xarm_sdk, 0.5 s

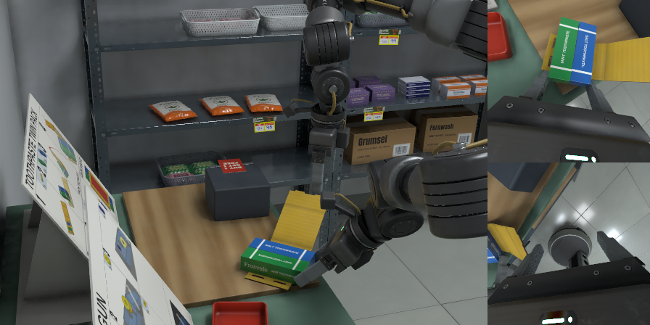R 323 -394 95, 0 0 -100, -63 -77 0, 103. L 451 -180 33, 47 -47 -74, -71 -70 0, 70. Base. Camera 919 712 699, -32 -85 -42, -94 35 2
right.set_servo_cartesian([322.8, -393.9, 95.3, 179.9, -0.1, -39.3])
right.set_gripper_position(798)
left.set_servo_cartesian([451.4, -179.7, 33.1, -179.7, -42.0, -45.5])
left.set_gripper_position(544)
base.move(0.0, 0.0, 0.0)

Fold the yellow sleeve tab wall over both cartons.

right.set_servo_cartesian([358.4, -358.1, 104.4, 179.8, 0.0, -45.4])
left.set_servo_cartesian([451.9, -179.7, 32.1, -179.8, -41.9, -45.5])
left.set_gripper_position(502)
